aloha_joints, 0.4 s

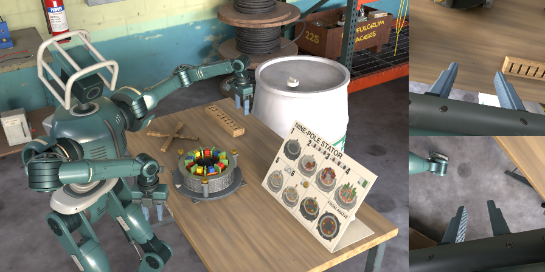R joints 124 31 -121 115 -67 68 136, 387 -107 148, 0 1 -100, 90 44 0, 34. L joints 107 90 -86 89 90 -110 -123, 353 564 216, 1 0 -100, -85 53 -1, 60. Torso joints 386. Base. Camera 1156 -909 1130, -48 70 -53, 84 54 -5
[1.864, 1.568, -1.506, 1.551, 1.564, -1.916, -2.147, 0.54, 2.171, 0.534, -2.108, 2.013, -1.166, 1.186, 2.372, 0.31, 0.386, 0.000, 0.000, 0.000]

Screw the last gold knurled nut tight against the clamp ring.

done
